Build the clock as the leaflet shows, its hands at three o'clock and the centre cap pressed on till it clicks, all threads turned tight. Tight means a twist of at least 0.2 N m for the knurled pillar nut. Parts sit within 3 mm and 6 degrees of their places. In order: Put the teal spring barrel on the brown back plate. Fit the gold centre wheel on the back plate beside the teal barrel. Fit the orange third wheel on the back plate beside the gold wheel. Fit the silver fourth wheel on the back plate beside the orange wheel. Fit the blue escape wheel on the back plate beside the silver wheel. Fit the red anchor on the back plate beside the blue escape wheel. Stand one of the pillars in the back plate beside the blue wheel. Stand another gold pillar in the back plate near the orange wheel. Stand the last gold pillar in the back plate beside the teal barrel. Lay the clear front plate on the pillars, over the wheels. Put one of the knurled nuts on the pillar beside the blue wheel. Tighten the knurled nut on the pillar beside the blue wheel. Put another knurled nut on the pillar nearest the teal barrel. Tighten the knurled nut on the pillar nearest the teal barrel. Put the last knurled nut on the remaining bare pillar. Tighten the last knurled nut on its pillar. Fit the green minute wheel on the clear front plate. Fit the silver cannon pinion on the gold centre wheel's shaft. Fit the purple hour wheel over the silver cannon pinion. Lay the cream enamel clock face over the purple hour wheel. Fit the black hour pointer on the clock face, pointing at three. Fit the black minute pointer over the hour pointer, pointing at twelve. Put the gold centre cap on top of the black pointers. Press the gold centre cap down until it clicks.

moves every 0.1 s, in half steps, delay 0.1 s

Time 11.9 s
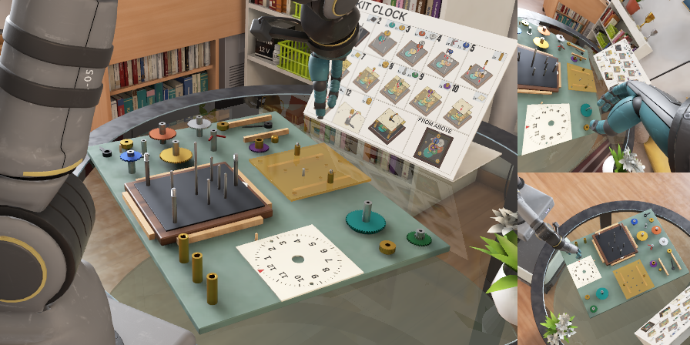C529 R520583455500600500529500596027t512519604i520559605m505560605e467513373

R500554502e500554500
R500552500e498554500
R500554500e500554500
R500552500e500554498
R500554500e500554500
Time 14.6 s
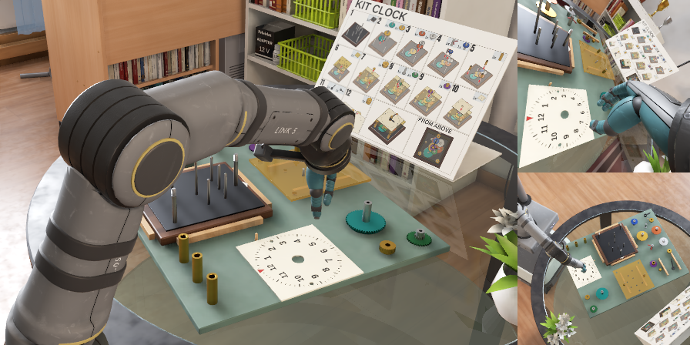C529 R523624459500600499529500596027t512519604i520559605m505560605e470557374

R582524602
R585526608
R585526608502502498500
R580526600
R562528579
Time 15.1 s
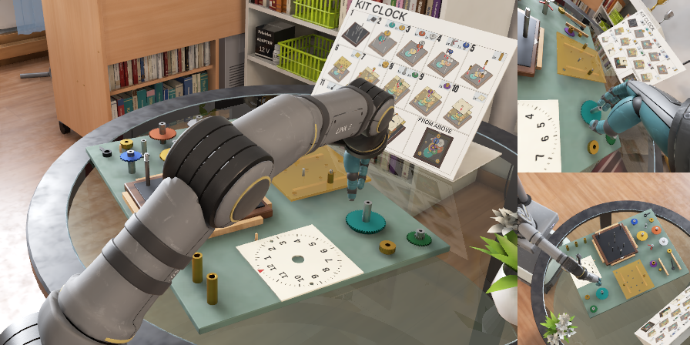C529 R540628481499600500530500595027t512519604i520559605m505560605e489572389

R543530552500502498500
R523522527
hold
R503504504
hold
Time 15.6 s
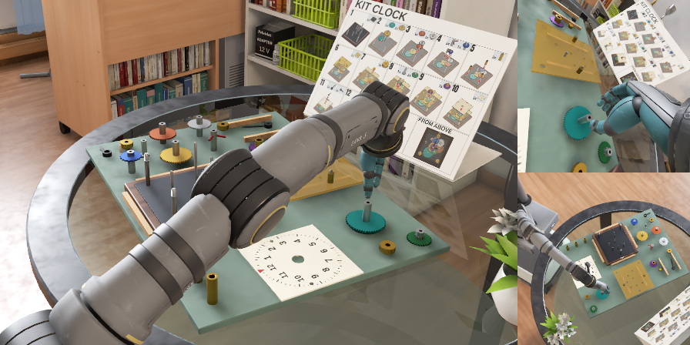C529 R547633489500600500531500595027t512519604i520559605m505560605e494587402

hold
hold
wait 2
R502512500
R502526500
R502536500
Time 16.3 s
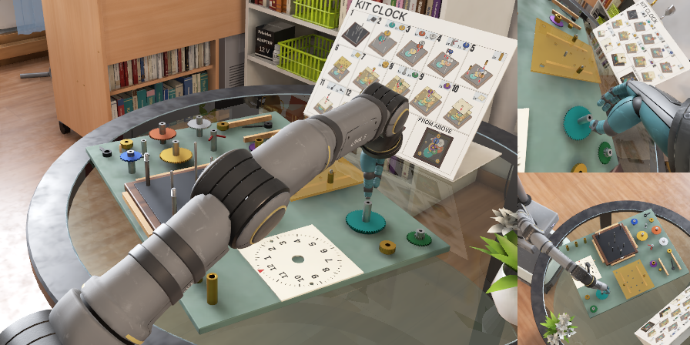C529 R547634490500600500531500595027t512519604i520559605m505560605e494587402

R502538500502500500500
R502534500
R500528500
R500518500
hold
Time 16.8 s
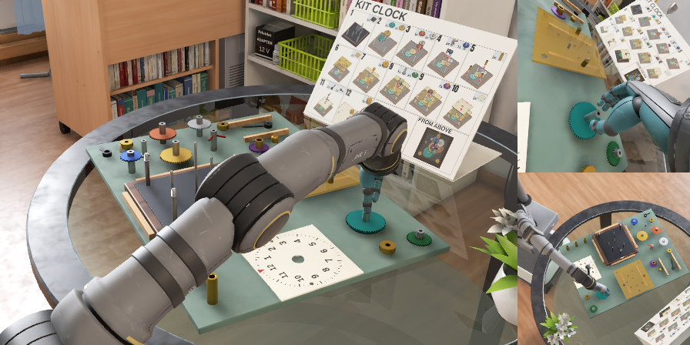C529 R548641490500600501531499595027t512519604i520559605m505560605e495588401

hold
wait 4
Rt500504500i500496500m500495500
hold
hold
Rt500503500i500496500m500495500
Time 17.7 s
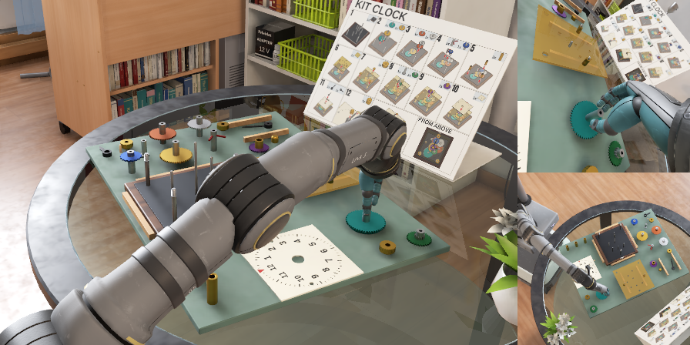C529 R548642490500600501531499595022t512522604i520557605m505556605e495588401

Rt500503500i500496500m500495500
Ri500496500
Rt500503500i500496500m500495500
Rt500503500i500496500m500495500
Rt500503500i500496500m500495500
